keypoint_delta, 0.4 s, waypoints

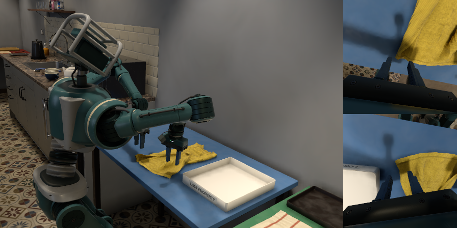R 37 625 1239, -5 100 4, -85 -6 53, 38. L -131 621 1395, -1 100 0, 61 1 -79, 40. Base. Camera 1507, 2 31 95, 100 -5 0

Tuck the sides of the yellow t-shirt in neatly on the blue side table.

R499506499501499501501499500 L499506503500499498501500499 B500500500
